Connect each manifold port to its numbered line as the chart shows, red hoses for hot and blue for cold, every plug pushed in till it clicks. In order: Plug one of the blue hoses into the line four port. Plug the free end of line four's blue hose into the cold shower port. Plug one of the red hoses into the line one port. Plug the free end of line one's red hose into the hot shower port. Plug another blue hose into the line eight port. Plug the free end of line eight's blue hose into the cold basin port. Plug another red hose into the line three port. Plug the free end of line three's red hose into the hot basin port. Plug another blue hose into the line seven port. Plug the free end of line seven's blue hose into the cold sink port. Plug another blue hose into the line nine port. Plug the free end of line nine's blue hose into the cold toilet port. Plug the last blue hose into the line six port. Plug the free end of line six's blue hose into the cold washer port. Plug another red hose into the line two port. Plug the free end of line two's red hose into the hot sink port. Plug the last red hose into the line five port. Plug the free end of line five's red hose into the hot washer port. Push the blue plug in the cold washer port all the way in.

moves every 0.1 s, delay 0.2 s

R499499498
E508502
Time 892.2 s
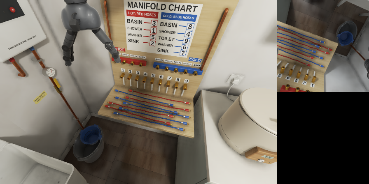C546 R457566354500600500400500498152t500408677i515590678m485590678e562450325 E498546

E528507
R498499499 E557514
E588522
E616529
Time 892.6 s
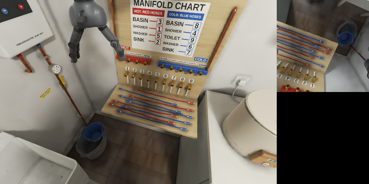C547 R465566356500600500400500504152t500408677i515590678m485590678e568449321 E502547

E637534
E650537
E654538
E648536
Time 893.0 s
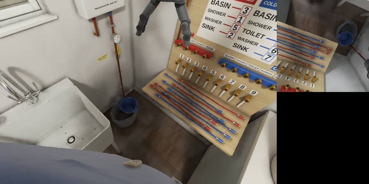C554 R533563358500600500415500553152t500408677i515590678m485590678e605447276 E532554

E632533
E608527
E577519
E544511
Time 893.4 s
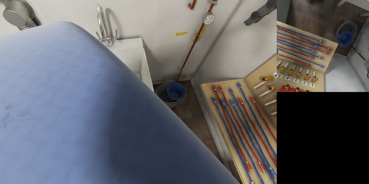C563 R602560314500600500463500593152t500408677i515590678m485590678e613443206 E568563

hold
hold
hold
hold
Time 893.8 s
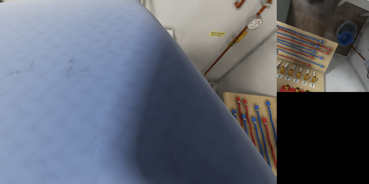C566 R617559292500600500483500599152t500408677i515590678m485590678e605443184 E580566

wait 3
R499499499 B500501501
R501499497 B499501503
R502499495500501500500 B499502504
R503499492500502500500 B498503506
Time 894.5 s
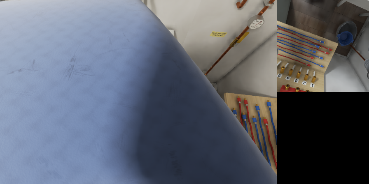C566 R618559291500600500483500599152t500408677i515590678m485590678e605443183 E580566

R505500490 B497504508
R506500488500502500500 B497505509
R507499486499503500500 B497506511
R508499483499503500500e500500485 B497506513
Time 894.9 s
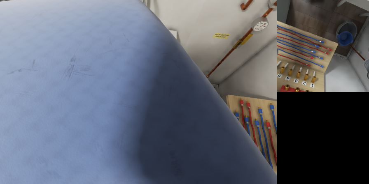C566 R620559287500600500485500599152t500408677i515590678m485590678e606443179 E580566

R509499481500503499500e499500482 B496507514
R510498478500503499500e501501479 B495508515
R509498476500503500500e502502479 B495509516
R510499475499504500500e501503478 B495509518
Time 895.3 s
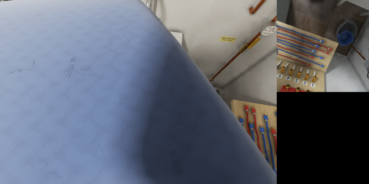C566 R625559279500600500490500599152t500408677i515590678m485590678e605443171 E580566

R512500474499504500500e500503477 B494510519
R512499472500504500500 B494510520
R511498470500504500500 B494510521
R511499468499504500500 B493511522
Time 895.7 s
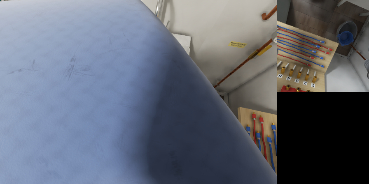C566 R630559267500600500496500600152t500408677i515590678m485590678e605444161 E580566

R511499468499505500500e496502474 B493512522
R510499467499505499500e495502472 B493512522
R510499466499504499500e495504470 B493512523
R510499465499505500500e495505470 B493512524
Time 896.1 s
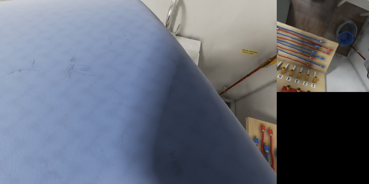C566 R636559252499600500503500600152t500408677i515590678m485590678e604445148 E580566

R510499464500505500500e494506470 B493512524
R509499464499505500500e493506470 B493512524
R508499464499505500500e493506471 B493512524
R507499465499505500500e492506471 B493512523
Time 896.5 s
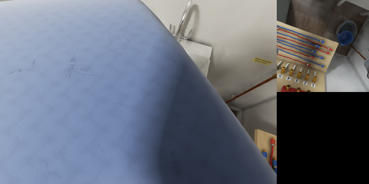C566 R641559235500600500510500600152t500408677i515590678m485590678e601447133 E580566

R506498465499505500500e491507472 B493512523
R505499465499504500500e491507472 B493512523
R505499466499504500500e491507473 B493512522
R504499467499505500500e490507475 B493511521
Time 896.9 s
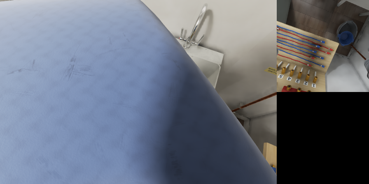C566 R644559219499600500517500598152t500408677i515590678m485590678e596450121 E580566

R503499468499504499500e490508475 B494511521
R502499469499504499500e491508477 B494510520
R502499472499504500500e491507479 B494510519
R501498473500504500500e490507480 B495509518
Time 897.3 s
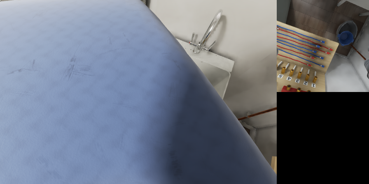C566 R646559204500600500524500597152t500408677i515590678m485590678e591453109 E580566

R501498475500503500500 B495508517
R500499477499503500500 B495508516
R500499479499503500500 B496508514
R500498482499503500500 B496507512
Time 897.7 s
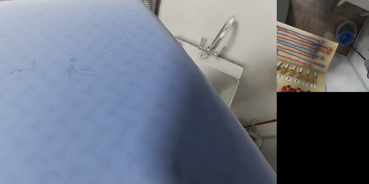C566 R648559191500600501529500596152t500408677i515590678m485590678e586456100 E580566

R499499485 B497505511
R498499486499502500500e493504490 B497504509
R499499488e494503491 B497504508
R498498491500501500500e496503493 B498504506
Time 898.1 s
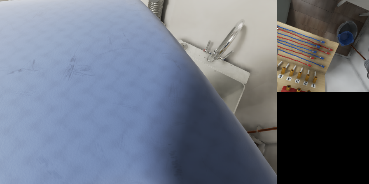C566 R648559183500600500533500595152t500408677i515590678m485590678e584459094 E580566

R498498495 B499503504
R499499498 B500501503
hold
R499499500
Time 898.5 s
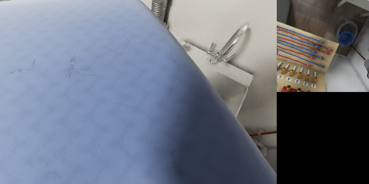C566 R648559179499600500534500594152t500408677i515590678m485590678e582460092 E580566

hold
hold
hold
hold
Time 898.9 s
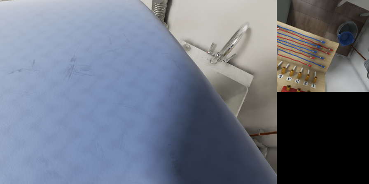C566 R648559179499600500534500594152t500408677i515590678m485590678e581460092 E580566

hold
hold
hold
R498499501
Re502501497
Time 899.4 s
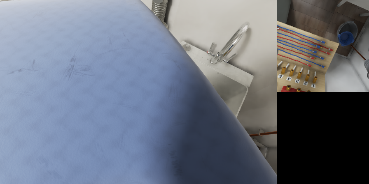C566 R648559179499600500534500594152t500408677i515590678m485590678e581460092 E580566

Re503499497
Re504497497
Re505496496
Re506494495
R498500501e507493495
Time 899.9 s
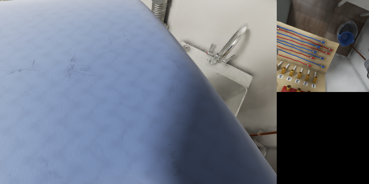C566 R648562179499600500534501594152t500408677i515590678m485590678e582461092 E580566

Re508492495
Re508491495
Re507491496
Re507492496
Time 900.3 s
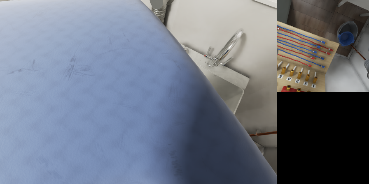C566 R648570179499600500534501594152t500408677i515590678m485590678e585464091 E580566

Re507492496
Re507492496
Re506494497
R499498502e505495497
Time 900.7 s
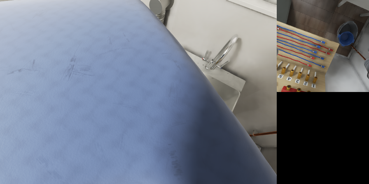C566 R648579179499600500534501594152t500408677i515590678m485590678e588468091 E580566

Re504497497
R498497501
Re501500497
hold
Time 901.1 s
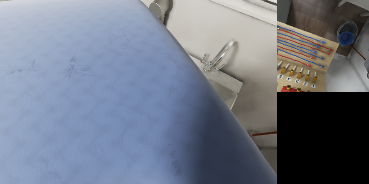C566 R648585179499600500534501594152t500408677i515590678m485590678e591470091 E580566

hold
R498499501
hold
hold
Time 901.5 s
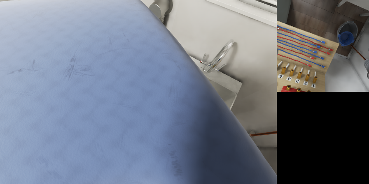C566 R648586179499600500534500594152t500408677i515590678m485590678e591471090 E580566

E498499
E486497
E465492
E440486
E413480
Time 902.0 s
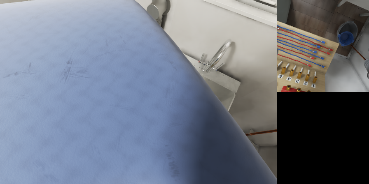C566 R649586184499600500531500595152t500408677i515590678m485590678e595471093 E578566

E389474
E367470
E350466
E337463
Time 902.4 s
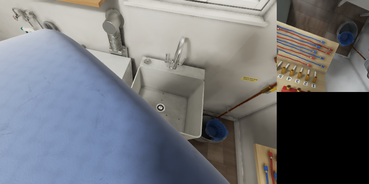C561 R656588243499600500492500600152t500408677i515590678m485590678e641473139 E556560

E330461
E327460
E330461
E339463
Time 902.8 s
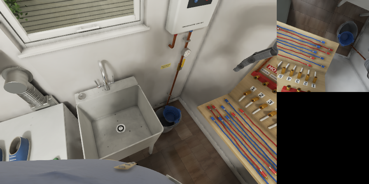C551 R609591342500600499429500570152t500408677i515590678m485590678e666476253 E515551

E352466
E369470
E391475
E416481
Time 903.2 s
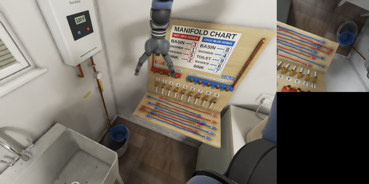C542 R509595385500600499400500507152t500408677i515590678m485590678e610479354 E474542

E443487
hold
hold
hold
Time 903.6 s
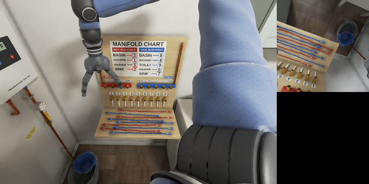C538 R452597378501600499404500471152t500408677i515590678m485590678e557481385 E453537

hold
hold
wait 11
R503510501501500500500t500506500i500494500m500494500
R507523504502500501500t500512500i500488500m500488500
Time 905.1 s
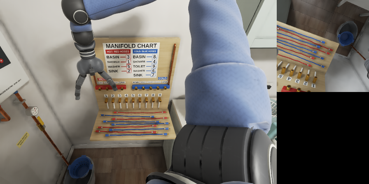C537 R448597376501600500405500469152t500408677i515590678m485590678e553482386 E452537

R510534508503500501500t500511500i500489500m500489500e507520511
R512541512504500502500t500509499i500490499m500490499e508523512
R513545513505500502500t500507499i500489499m500489499e508526514
R513545513505500502500t500506500i500489500m500489500e507528514
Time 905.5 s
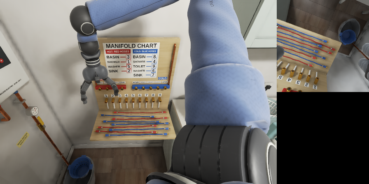C537 R451609380500600503405500469136t500420677i515578679m485578679e554486389 E452537

R512544514505500502500t500506500i500488500m500488500e507528513
R512544514505500502500t500507500i500487500m500487500e508529512
R512544515505500502500t500508500i500488500m500488500e507528511
R512544516504499501500t500508500i500488500m500488500
